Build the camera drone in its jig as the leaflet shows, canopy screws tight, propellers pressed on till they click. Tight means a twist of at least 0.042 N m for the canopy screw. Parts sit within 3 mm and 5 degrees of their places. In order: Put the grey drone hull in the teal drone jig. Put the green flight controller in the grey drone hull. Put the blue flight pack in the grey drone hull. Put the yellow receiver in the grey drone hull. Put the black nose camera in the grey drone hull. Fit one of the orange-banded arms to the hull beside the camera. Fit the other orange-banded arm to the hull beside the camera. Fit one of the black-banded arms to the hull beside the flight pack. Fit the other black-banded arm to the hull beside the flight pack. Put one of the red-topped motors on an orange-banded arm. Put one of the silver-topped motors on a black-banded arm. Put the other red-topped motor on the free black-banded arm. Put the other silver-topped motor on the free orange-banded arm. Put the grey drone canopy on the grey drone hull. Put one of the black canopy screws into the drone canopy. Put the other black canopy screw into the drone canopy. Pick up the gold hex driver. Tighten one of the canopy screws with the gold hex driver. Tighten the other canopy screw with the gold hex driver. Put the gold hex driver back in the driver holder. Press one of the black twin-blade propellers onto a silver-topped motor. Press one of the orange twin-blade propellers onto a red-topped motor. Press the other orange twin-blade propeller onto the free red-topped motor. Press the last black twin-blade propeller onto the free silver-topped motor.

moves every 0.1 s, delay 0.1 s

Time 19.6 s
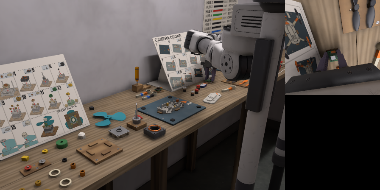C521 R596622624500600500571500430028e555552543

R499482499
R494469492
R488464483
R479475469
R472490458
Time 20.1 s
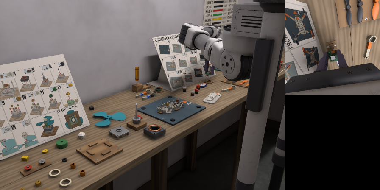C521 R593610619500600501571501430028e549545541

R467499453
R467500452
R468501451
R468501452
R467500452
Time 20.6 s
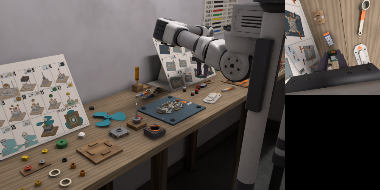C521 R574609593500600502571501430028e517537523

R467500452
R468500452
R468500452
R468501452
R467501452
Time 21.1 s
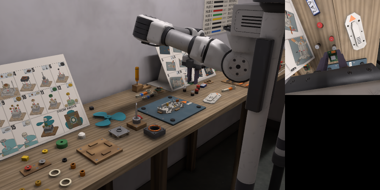C521 R559609571500600501571501430028e502533505

R467500452
R468500452
R468500452
R468501453
R470506456e489503444
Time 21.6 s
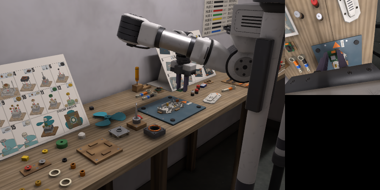C521 R542609546500600501571501429028e490530478

R473512460
R482518474
R492518488
R499512497
R500505500
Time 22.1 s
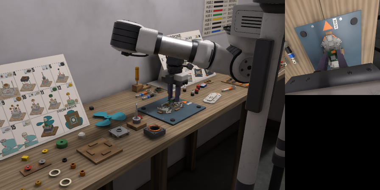C521 R533616532500600501571501430028e486533457

hold
R500500500
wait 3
R500501500
R500503500
R501506500500500499500
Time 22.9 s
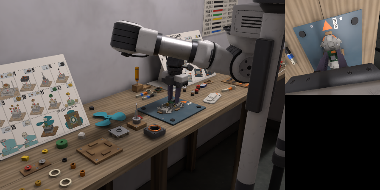C521 R533617532500600501571501430028e486534458

R501507500
R500507500
R500505500
R500504500
R500503500
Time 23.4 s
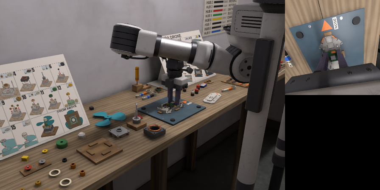C521 R533620532501600501571500430028e486535458

R500503500
R500503500
hold
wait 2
R500501500
R500502500500500500510
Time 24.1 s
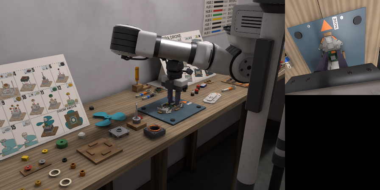C521 R533621532501600501571500430028e486536458

R500502500500500500503
hold
hold
hold
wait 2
R500493500
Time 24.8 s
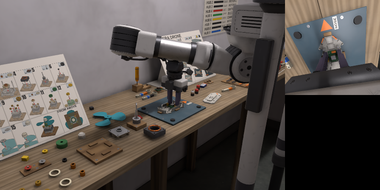C521 R533622532501600501571500430031e486536458

R501483501
R504471506
R509465514500499500500
R517475527500498500500
R525489539500497500500
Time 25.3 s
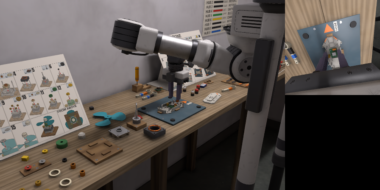C521 R535611535500600501571500430031e487531460

R530499545499497500500
R530500546500497500503
R530500545500496500500
R530500545501496500500
R530500545501497500500
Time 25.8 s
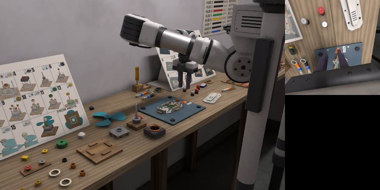C521 R549608556501600500575500434031e493531487

R529500545501497500500
R529500545500497500500
R530501545500496500500
R530501545501496501500
R530500545501497501500
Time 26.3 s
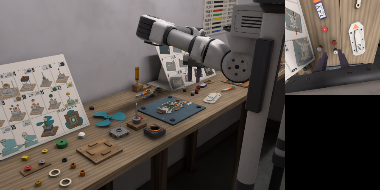C521 R565608580501600500579499439034e507534512

R529500545501497500500
R529501545501497500500
R527505543501497500500
R525511538501497500500
R516515525
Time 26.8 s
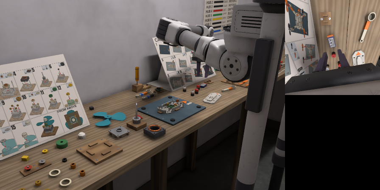C521 R580609603500600500583500444034e527539530

R507516512501499500500
R500511504
hold
hold
hold
